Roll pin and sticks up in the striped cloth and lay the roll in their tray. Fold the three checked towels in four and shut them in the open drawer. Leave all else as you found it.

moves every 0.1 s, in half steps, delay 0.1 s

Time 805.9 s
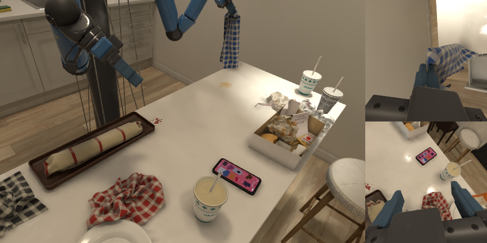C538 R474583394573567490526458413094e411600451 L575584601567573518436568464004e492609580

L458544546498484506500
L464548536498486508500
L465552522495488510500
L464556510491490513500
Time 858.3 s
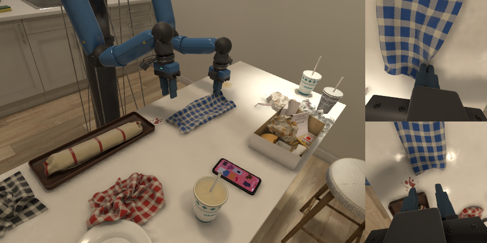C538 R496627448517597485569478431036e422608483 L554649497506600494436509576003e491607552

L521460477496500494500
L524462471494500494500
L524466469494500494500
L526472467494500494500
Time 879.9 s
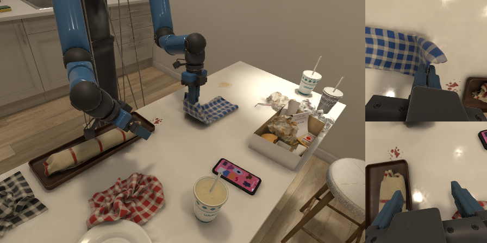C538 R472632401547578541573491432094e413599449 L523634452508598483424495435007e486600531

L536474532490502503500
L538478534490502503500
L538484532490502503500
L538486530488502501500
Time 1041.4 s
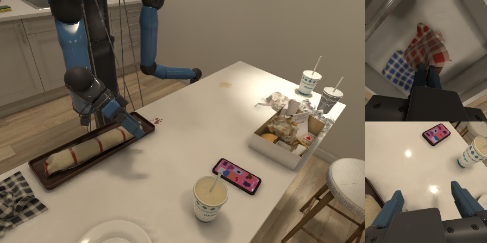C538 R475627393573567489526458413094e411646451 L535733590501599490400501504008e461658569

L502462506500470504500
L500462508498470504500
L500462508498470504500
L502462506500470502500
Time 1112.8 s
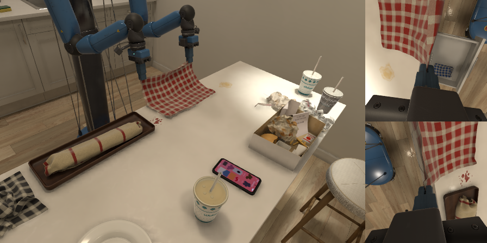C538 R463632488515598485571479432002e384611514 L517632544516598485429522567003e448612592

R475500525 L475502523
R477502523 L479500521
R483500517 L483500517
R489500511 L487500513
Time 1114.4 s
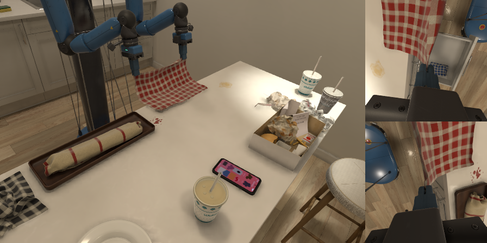C538 R456632494515598486571479432002e378612516 L511633550515598485429522567003e442613596

L498498502
hold
hold
L500500500
hold
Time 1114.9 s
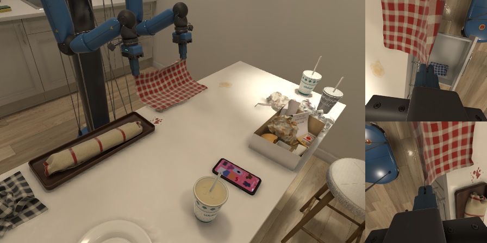C538 R456632494515598485571479432002e378612516 L511632550515598485429522567003e442613596

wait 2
R508496494 L508496494
R517494485 L515492485
R529494474500500498500 L525492479498500498500
R536494468 L533494472
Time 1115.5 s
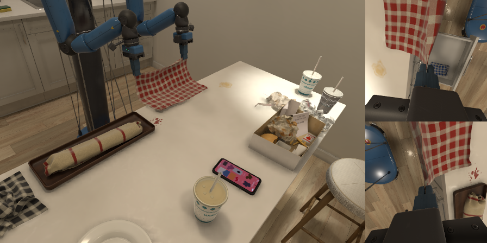C538 R459632492515598485571479432002e382611515 L513631548516598485429522567003e445613594

R538496466 L534496470
R538498466 L532498470
R536504466500500502500 L532504470502500502500
R534510466502500504500 L530510470504500504500
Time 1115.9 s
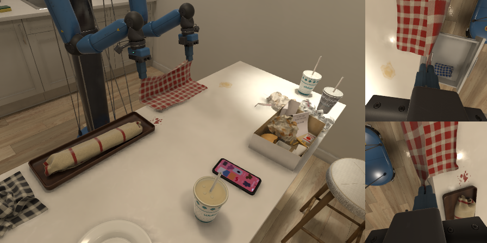C538 R467631485515598486570479432002e391609511 L520631541516597484429522567003e453611588

R532516466504500504500 L530514470504500504500
R532518468504500504500 L529518472504500504500
R530520470504500506500 L527520475504500506500
R529522472506500506500 L525522475504500506500
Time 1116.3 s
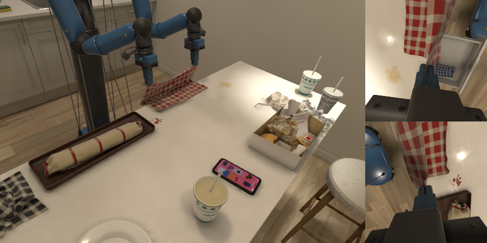C538 R475635477512599489571484432002e399606507 L527635535512599488428517568003e461609583

R527524475506500506500 L525524477504500506500
R525526477506500506500 L523526479506500506500
R523528479504500506500 L519526481506500506500
R521528479504500506500 L517528483506500506500
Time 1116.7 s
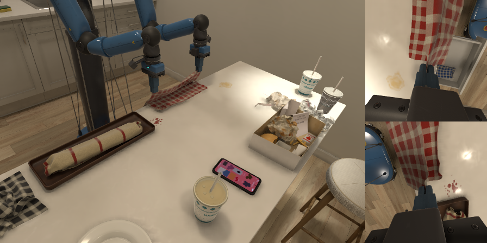C538 R481641472507600494572491431002e405603503 L532641530507599492428511568003e467607578

R519528481506500504500 L517528485504500506500
R517528485506500504500 L515528485504500504500
R515528485504500504500 L513528487504500504500
R513526485502500504500 L511528487504500504500
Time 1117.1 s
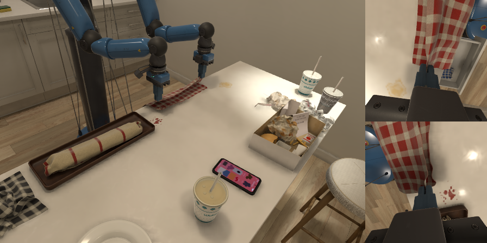C538 R485648468503600498572497431002e411599499 L536647526503600496427505569003e471604574

R509526489502500504500 L510524491504500504500
R508526494504500504500 L506524496
R504522498 L504524496500500502500
R500520500 L502522498
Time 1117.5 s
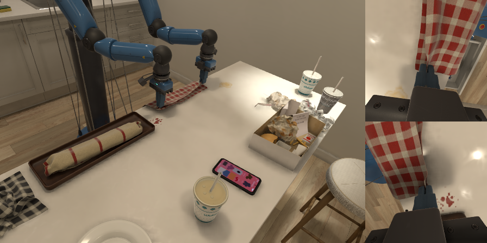C538 R487654465500600500572501431002e414596497 L538653525501600499427501569003e474603572

R500516500 L500514500
R500512500 L498510500
hold
L500502500
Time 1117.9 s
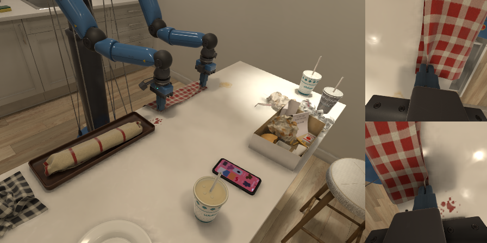C538 R487657465500600500572501431002e414596497 L538656524500600499427501569003e474603572

hold
hold
R498490502498500498500 L500490500500500498500
R498478504496500496500 L502478500498500496500
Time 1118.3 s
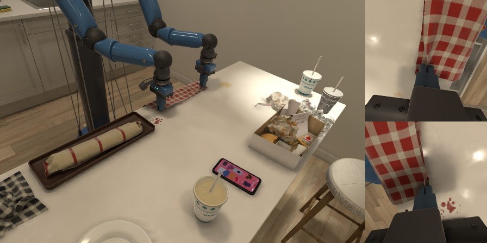C538 R487656465500600500572500431002e414597498 L538656524501600499427502569003e473603572

R496464504496500496500 L504466498496500496500
R496454502496500494500 L506456494496500494500
R500448500494500494500 L508450492494500494500
R502448498494500494500 L508446492494500494500
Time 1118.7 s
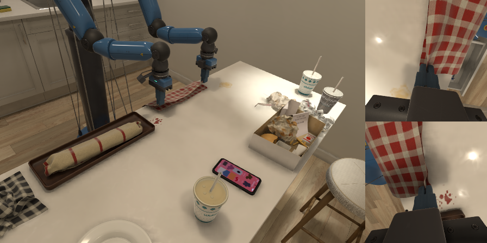C538 R487647466505600496572494431002e411599499 L539647523505600495427507568003e473603572

R506444494491500490500 L512442491491500490500
R508440492487500487500 L513440489487500487500
R511436487485500487500 L513438487485500485500
R515434485485500487500 L513434485485500485500
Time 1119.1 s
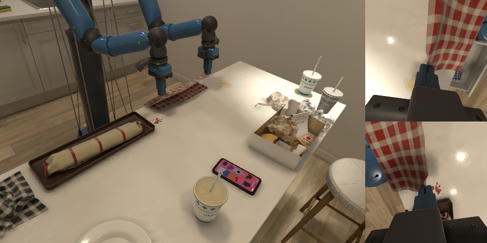C538 R489634464513598487571481432002e410600500 L542634521514598486429520567003e473603573

R519434483487500485500 L517434483487500485500
R521436481487500485500 L519434483487500487500
R523436477485500487500 L523434479487500487500
R527434475487500487500 L525436477487500487500
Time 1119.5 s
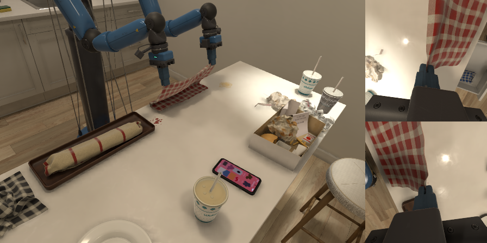C538 R493619460524594477568466435002e412598500 L547619517525594476432534564003e475602572

R527436477489500487500 L525436477487500487500
R525440475487500489500 L525438477487500487500
R521446479487500489500 L523446479487500489500
R519452483489500489500 L519452481489500491500
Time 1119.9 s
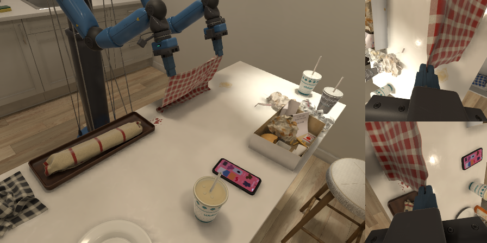C538 R499606455533589469565455438002e416595498 L552606512533589468435546561003e479599569

R515458485491500490500 L515458485491500490500
R513462487492500492500 L513462487491500490500
R511466489492500492500 L511466489492500492500
R510470491492500492500 L510470491494500492500
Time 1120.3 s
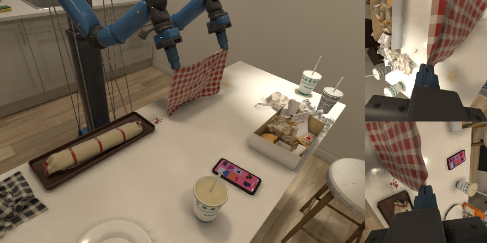C538 R502598452538585463561447442002e418593497 L555597509539584462439554558003e481597567

R506478494494500492500 L506478496494500492500
R504486496496500494500 L502486498
L500494500498500498500
hold
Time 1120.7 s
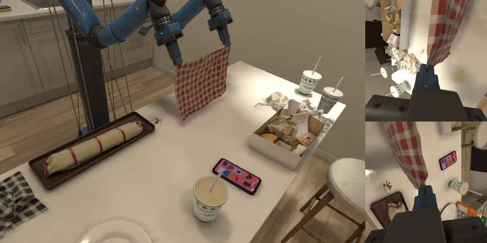C538 R503594450542582460559443443002e419593497 L556594508542581460441558556003e481597567

L500500500
hold
hold
hold
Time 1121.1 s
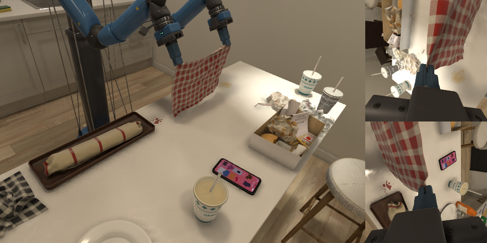C538 R503594450542582460559443443002e418593497 L556594508542581460441558556003e481597567

hold
R502506498502500502500 L504506496
R504514496 L506514492502500502500
R506522496504500504500 L506522492504500504500
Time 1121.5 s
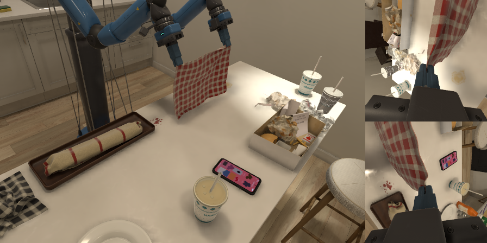C538 R503595450541583461560444443002e419593497 L557595507542582460441558556003e481597567

R504528498504500506500 L504528494506500506500
R496530504504500506500 L496532502506500506500
R487530513506500506500 L489530511506500506500
R477528523506500506500 L477530521506500508500
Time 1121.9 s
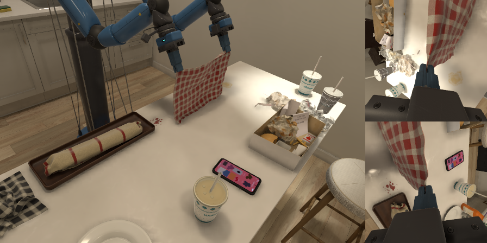C538 R503603451537586465562449441002e418594497 L556603507538585464438552559003e481597567

R470526530506500506500 L470528530506500508500
R466526532506500508500 L466526532506500508500
R466524532506500508500 L468524530506500506500
R466522532506500506500 L468524530504500506500
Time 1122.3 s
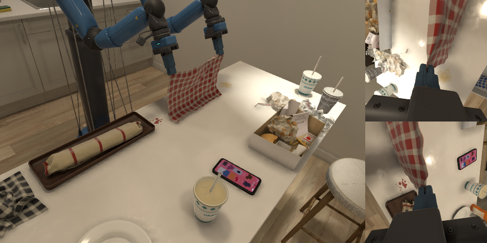C538 R497608457533589468564454439002e414597499 L550608513534589468436546561003e478600570

R464522534506500506500 L468522530504500506500
R464522534506500506500 L468522530506500506500
R464522534506500506500 L468522532506500508500
R464524534504500508500 L468524532506500508500
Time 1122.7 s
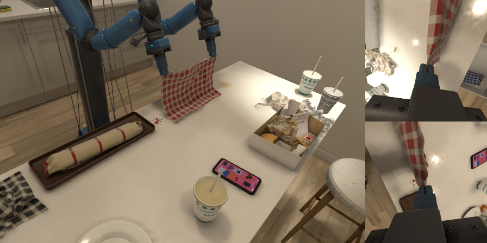C538 R488613465529592473566460436002e407602504 L542614520529591472433541563003e471604575

R466526534504500508500 L468526530506500506500
R468528532506500506500 L469528528506500506500
R468528530506500506500 L471528528506500506500
R466528532506500506500 L471528528506500506500
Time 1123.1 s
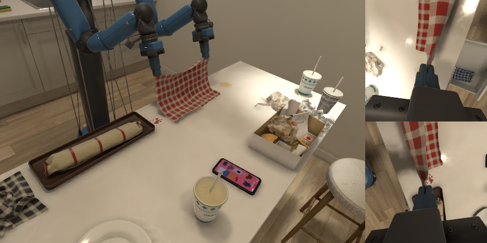C538 R480620472524594477568466435002e401605507 L536620527525594476432535564003e465607579

R468526532506500506500 L469528528504500506500
R468526532504500506500 L469526528504500506500
R468526532504500506500 L470526530506500506500
R466524532506500506500 L470526530506500506500
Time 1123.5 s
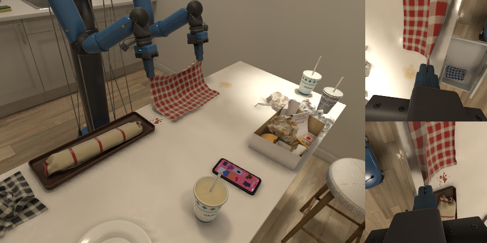C538 R473626479521596480569471434002e394608510 L529626533521596480431529566003e459610584

R466524532506500506500 L471524528504500506500
R468522530504500504500 L471522526504500506500
R470520530504500504500 L471520526504500504500
R472512530504500504500 L473514525504500504500
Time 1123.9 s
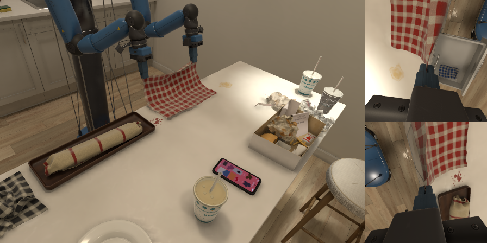C538 R466630486518597484570476433002e387610513 L523631539518597483430525567003e453611588

R471508528502500504500 L475508525
R473506525502500504500 L475506523502500502500
R475504523 L477504521502500502500
R481502517 L483502517
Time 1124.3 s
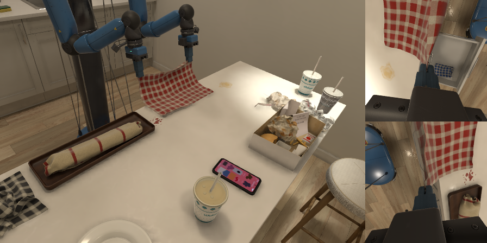C538 R460632492515598485571479433002e382611515 L517632544516597484429522567003e448612591

R489500511 L489500511
R494500506502500502500
L498500502
L500500500
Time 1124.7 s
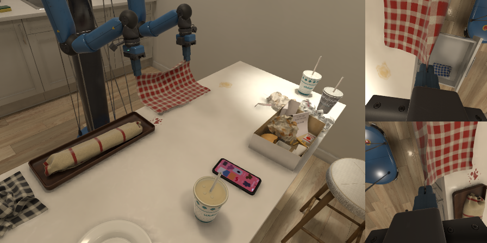C538 R459632493515598486571480432002e381612515 L515632545516598485429522567003e447612592

hold
hold
hold
R492500502 L494498506
R486502505 L489498513
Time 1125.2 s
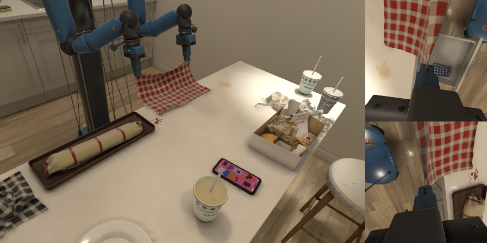C538 R458632493515598486571480432002e380612515 L515632545516598485429522567003e446612593

R490502505 L491498511
hold
hold
hold
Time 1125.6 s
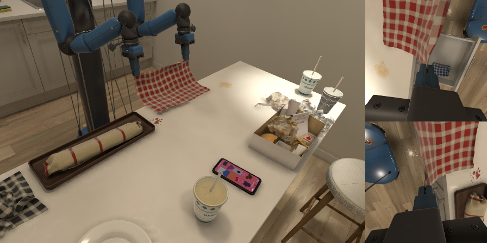C538 R457632494515598486571480432002e379612516 L514632547516598485429522567003e445613594

hold
hold
hold
R506496494 L504498496
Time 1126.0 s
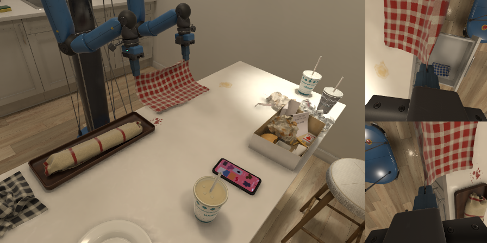C538 R457632494515598486571480432002e379612516 L514632547516598485429522567003e445613594

R513496487500500498500 L509496489
R521496479498500498500 L515496483
R528496470 L521496479498500498500
R532496468 L523496477
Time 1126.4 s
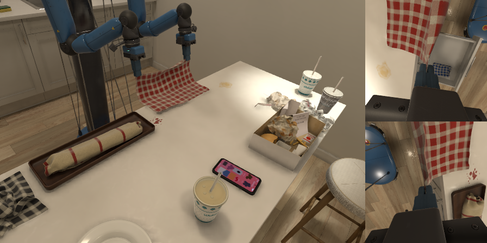C538 R459632491515598485571479433002e381611515 L516632545516598485429522567003e448612592

R532498468 L523498477
R532502466 L523502477502500502500
R532506466502500502500 L523504475504500504500
R534508466504500504500 L525508475504500504500
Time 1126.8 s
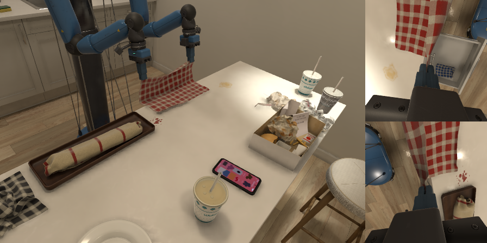C538 R467632484515598485571479432002e389610512 L521632540516598484429522567003e453611588

R534510466504500504500 L525510475502500504500
R532512466504500504500 L525512477502500504500
R530514468504500504500 L523514477504500504500
R528516470504500504500 L519518479504500504500
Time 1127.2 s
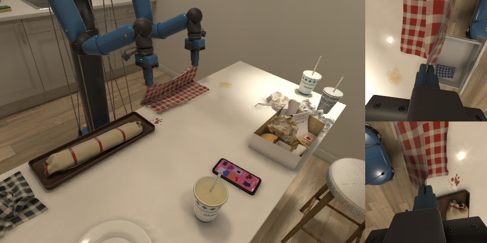C538 R475635476512599489571484432002e399606506 L527634534512598488428517568003e461609582

R527520473504500506500 L517518479504500506500
R525524475504500506500 L517522479506500506500
R523526475506500506500 L519526481506500506500
R521528477506500506500 L517528483506500506500
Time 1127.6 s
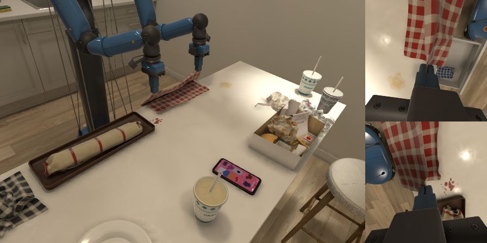C538 R481640469507599493572490431002e406602502 L531639529508599492428511568003e466607577

R519528481504500506500 L515528485504500506500
R515528483504500504500 L513528485504500504500
R515526485504500504500 L511526487504500504500
R513526487504500504500 L511526489504500504500
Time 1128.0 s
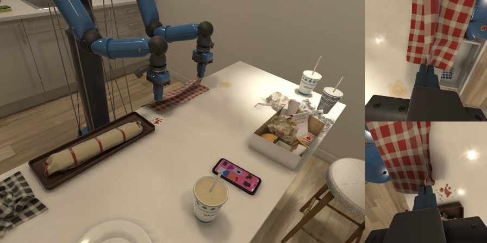C538 R485646465503600497572496431002e411598498 L535646525504600496427505569003e470604574

R511526489504500502500 L512526491504500504500
R510526491502500502500 L508526494
R506524494502500504500 L504526494502500502500
R502522498 L502524496
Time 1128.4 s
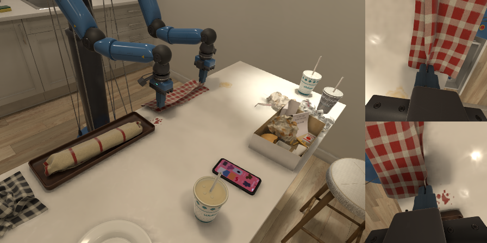C538 R488652463500600500572500431002e415595496 L537652524501600499427502569003e473603572

R502520498 L500520498
R500516500 L498514500
R500510500 L500510500
hold
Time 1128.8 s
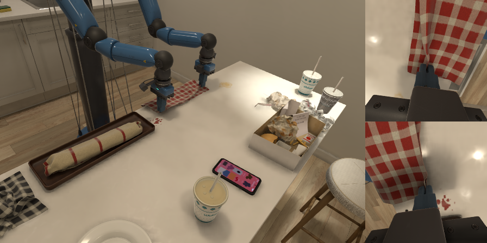C538 R488656462500600500572500431002e416595496 L537656523501600499427501569003e473603572

hold
hold
hold
L502500498
L504500496
